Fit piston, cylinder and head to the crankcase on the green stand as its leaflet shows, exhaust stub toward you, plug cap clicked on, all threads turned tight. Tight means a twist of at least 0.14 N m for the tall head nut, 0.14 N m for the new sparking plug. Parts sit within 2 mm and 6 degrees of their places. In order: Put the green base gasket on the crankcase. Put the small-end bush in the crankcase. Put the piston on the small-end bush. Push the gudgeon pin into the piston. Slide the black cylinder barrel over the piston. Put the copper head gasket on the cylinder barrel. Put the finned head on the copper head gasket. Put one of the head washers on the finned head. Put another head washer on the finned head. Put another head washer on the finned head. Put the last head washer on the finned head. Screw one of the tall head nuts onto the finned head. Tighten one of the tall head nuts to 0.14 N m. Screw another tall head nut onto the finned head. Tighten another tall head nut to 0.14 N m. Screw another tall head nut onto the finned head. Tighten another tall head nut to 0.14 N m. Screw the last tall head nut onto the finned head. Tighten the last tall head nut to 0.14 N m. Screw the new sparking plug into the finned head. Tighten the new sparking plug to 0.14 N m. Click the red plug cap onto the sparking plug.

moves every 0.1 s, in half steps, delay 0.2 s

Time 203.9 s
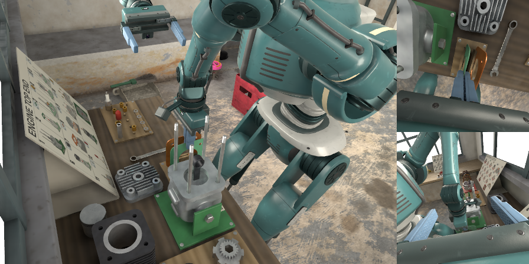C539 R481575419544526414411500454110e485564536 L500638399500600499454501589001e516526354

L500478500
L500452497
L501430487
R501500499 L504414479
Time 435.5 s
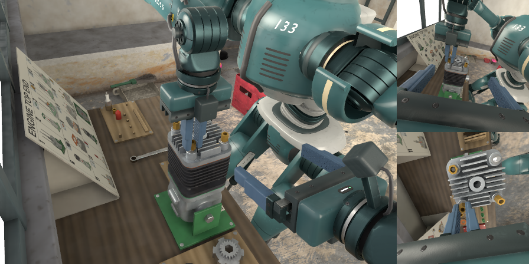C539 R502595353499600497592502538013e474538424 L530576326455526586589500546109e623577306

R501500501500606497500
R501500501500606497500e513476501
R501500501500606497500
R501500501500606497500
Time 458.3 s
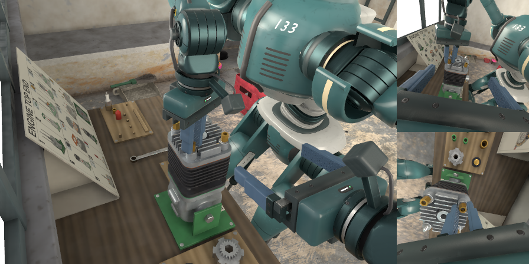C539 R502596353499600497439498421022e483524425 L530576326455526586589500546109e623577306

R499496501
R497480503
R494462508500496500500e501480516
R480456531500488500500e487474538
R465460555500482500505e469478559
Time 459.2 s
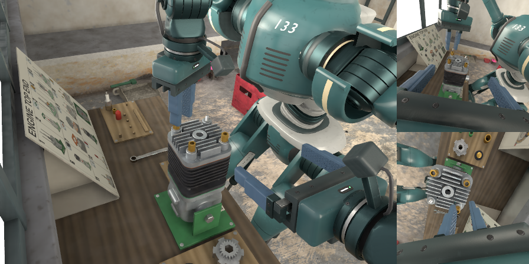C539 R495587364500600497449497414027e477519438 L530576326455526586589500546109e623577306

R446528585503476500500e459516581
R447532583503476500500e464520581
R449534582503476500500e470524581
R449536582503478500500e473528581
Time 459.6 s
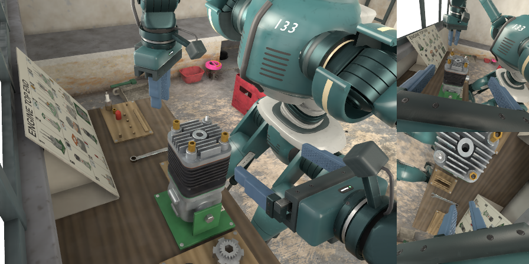C539 R483592384500600498466498406027e467521456 L530576326455526586589500546109e623577306

R447538583503478500500e479530581
R449538582503478500500e486530582
R449540582501484499500e491534582
R450540580
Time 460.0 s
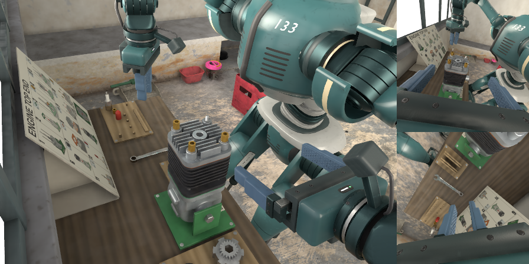C539 R471600402500600499483499401027e461527475 L530576326455526586589500546109e623577306

R450542580501498501500
R450542580
R449542579
R449544579e513552575
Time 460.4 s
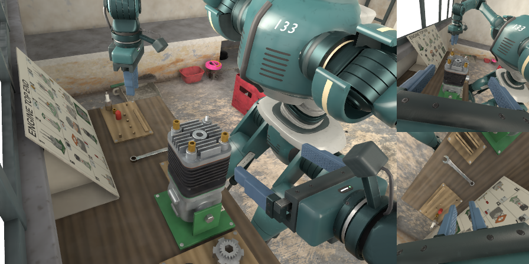C539 R460609420500600500491500400027e461535493 L530576326455526586589500546109e623577306

R450546578
R452546579e521556564
R452548579501500499500e524554558
R452548576
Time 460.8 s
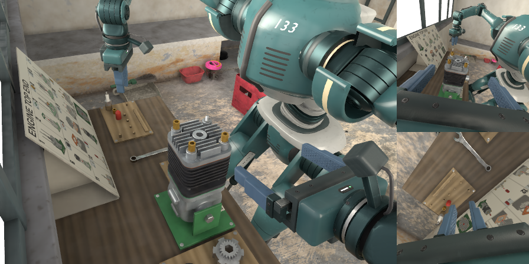C539 R449619438500600500491500400027e464546510 L530576326455526586589500546109e623576306

R455548571
R459548566e521536533
R467542552
R479532535
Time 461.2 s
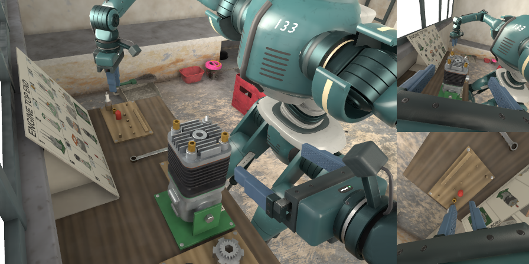C539 R439629455500600500491500400027e469555521 L530576326455526586589500546109e623577306

R489518517
hold
hold
hold
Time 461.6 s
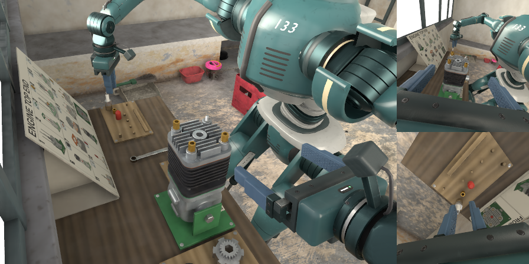C539 R433637464500600500491500400027e472560524 L530576326455526586589500546109e623577306

hold
R500516500500502500497
R500534500
R501550499
R501560499500502500500
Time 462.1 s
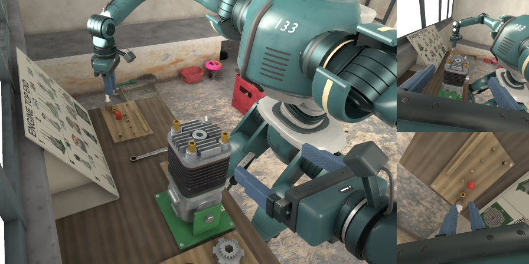C539 R433639464500600500490500400024e472560524 L530576326455526586589500546109e623577306

R500560500
R501552501e492522491
R500540500499502501500
R500530500
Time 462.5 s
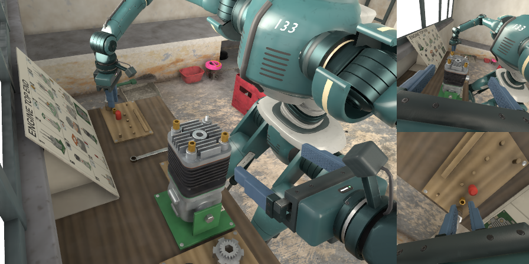C539 R433652463500600501489501401024e469563521 L530576326455526586589500546109e623577306

R500518500500500500500
hold
hold
R500498500500500500485
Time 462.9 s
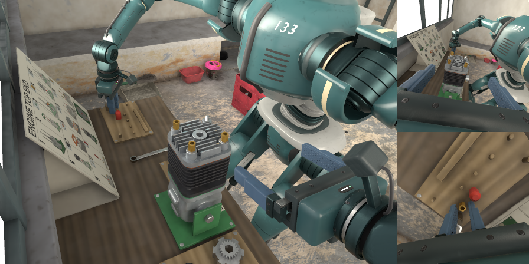C539 R433657464500600500489500401024e468566520 L530576326455526586589500546109e623577306

hold
hold
hold
hold
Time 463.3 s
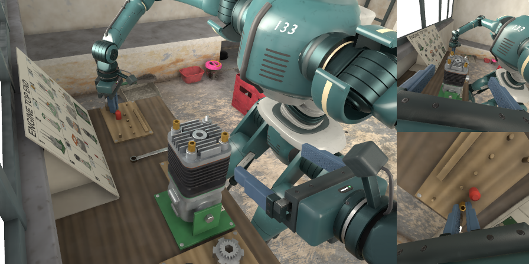C539 R433657464500600500489500401013e468566520 L530576326455526586589500546109e623577306

hold
R501482499500498500500
R503464497500494500500
R509462489500482500500
R516468482499468499500
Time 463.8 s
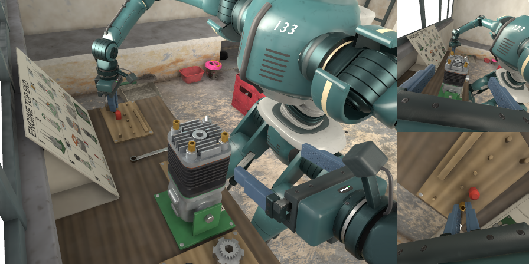C539 R433654463500600500490500400012e468566520 L529576326455526586589500546109e623577306

R520472477499462499500
R521474476501462499500
R521476476501462499500
R523476475500462500500
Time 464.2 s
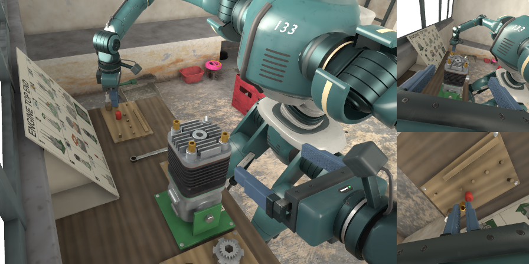C539 R437647459500600500514500401013e469564521 L530576326455526586589500546109e623577306

R523476475500462500500e493486490
R521476476499464499500
R523476475500462497500
R523478475500462500500
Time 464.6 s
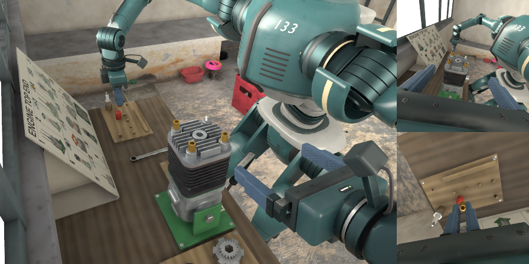C539 R442642454500600501542501409013e468562520 L530576326455526586589500546109e623577306

R523478475500462500500
R523478475500462500500
R523476475500462500500
R523476475500464497500
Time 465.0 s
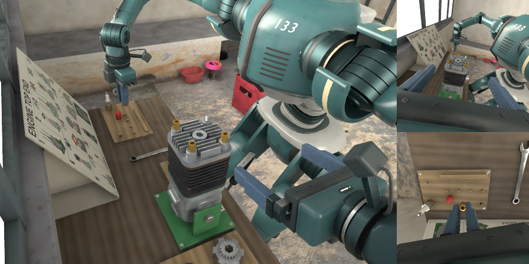C539 R447637448500600501567501425013e466560518 L530576326455526586589500546109e623576306

R523478475500464497500e489484477
R523478472500462500500
R524478473500462500500
R523478475500462500500
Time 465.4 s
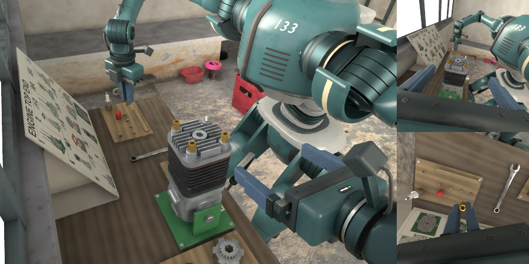C539 R452632442500600501585501448012e464558514 L530576326455526586589500546109e623577306

R523478475500462500500
R523478475500462500500
R523478475499462499500
R523478475499464499500
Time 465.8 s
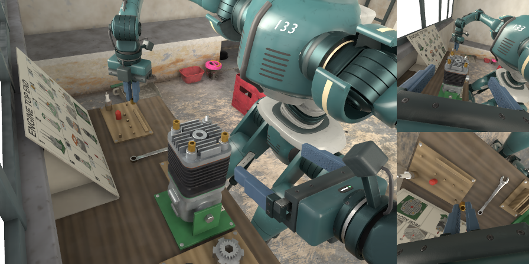C539 R458627436499600501597501475012e462555510 L530576326455526586589500546109e623577306

R524480473500462500500
R524480473500462500500e490482470
R523478475500462500500
R523478475500462500500
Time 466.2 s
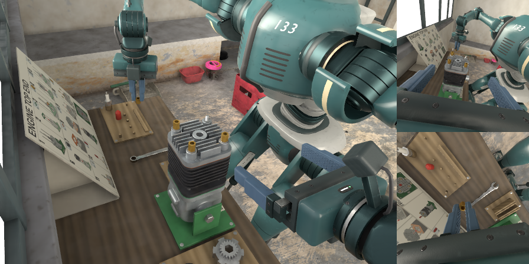C539 R463622430499600501600501504012e459553505 L530576326455526586589500546109e623577306

R524480473500464500500
R523480472500464500500
R524480473500462500500
R523478475499462499500
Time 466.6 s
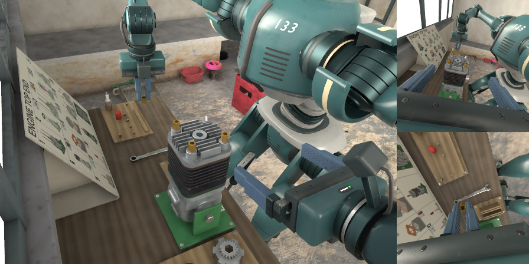C539 R468617424498600500594502533012e457549498 L530576326455526586589500546109e623576306

R523478475500462497500
R524480473500462500500e496484467
R524480473500462500500e499478465
R524478473500462500500e497484469
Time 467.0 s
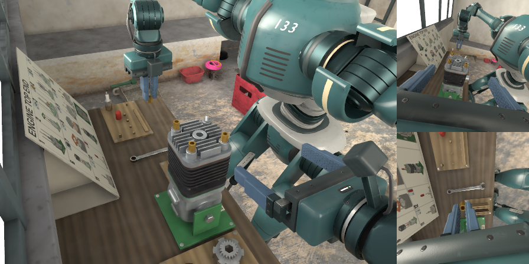C539 R473613419499600500581501559012e456547492 L530576326455526586589500546109e623576306

R523480472500464500500e496490470
R523480472500462500500e497492466
R524480473500462500500e499490467
R526480475499462499500e500490469
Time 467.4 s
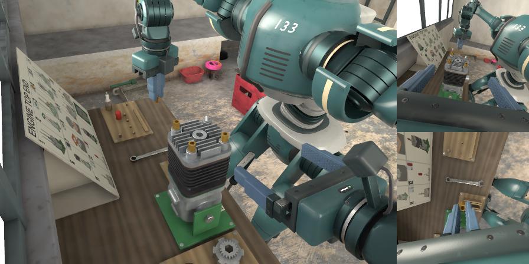C539 R479608412498600500560502580012e455544484 L530576326455526586589500546109e623577306

R524480473499462499500
R524480473500462500500
R524482473500464500500
R524480473500462500500
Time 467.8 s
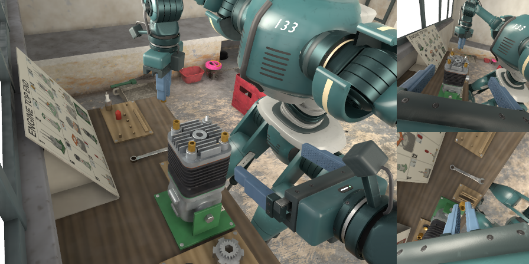C539 R484603407498600499534502594012e455541477 L530576326455526586589500546109e623576306

R524480473499462499500
R524482473499464499500
R524482473500462500500
R524482473500462500500e509488466
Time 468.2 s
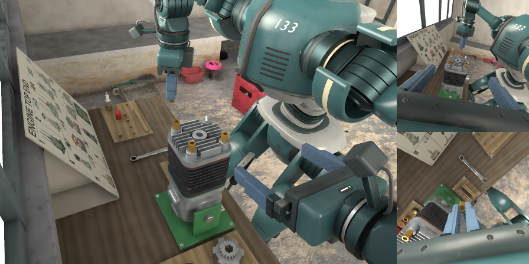C539 R490599400499600498506502600012e455540469 L530576326455526586589500546109e623576306

R524482473500462500500
R524482470497462500500
R526482472499462499500
R526482472500464500500
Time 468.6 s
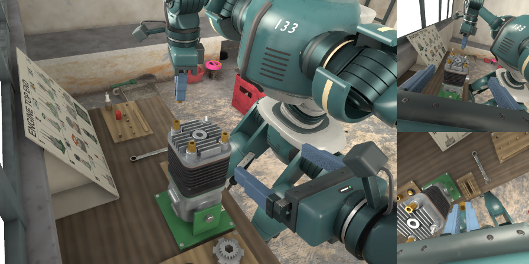C539 R495595394499600498476502597012e457538461 L530576326455526586589500546109e623577306

R526482472500462500500
R526484472500462500500
R526486472499464499500
R526486472499462499500e514496466
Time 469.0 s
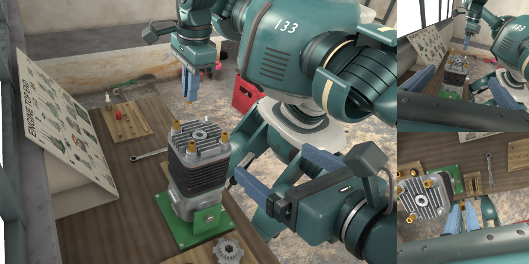C539 R501591388500600497449502586012e458538453 L530576326455526586589500546109e623577306

R526488472500462500500
R526492472499462501500
R524500473499464499500
R521506476499466499500
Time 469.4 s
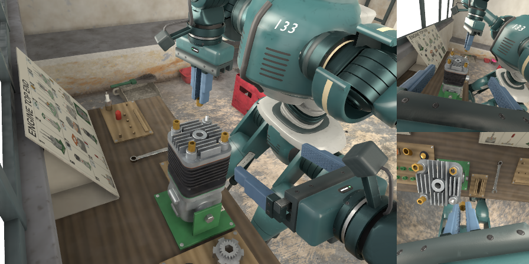C539 R507588382501600497426502567012e461538445 L530576326455526586589500546109e623577306

R511504486500480500500
R504502496
hold
R500500500500500500500
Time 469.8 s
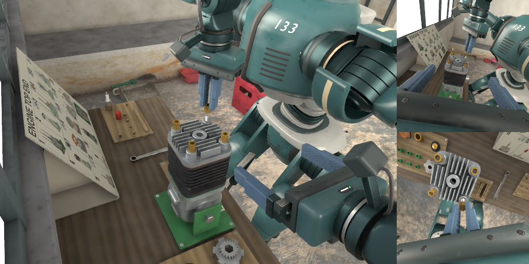C539 R510589377501600497414503552012e463540439 L530576326455526586589500546109e623577306

R500502500
R501510501
R501520501
R501522501
R500520500
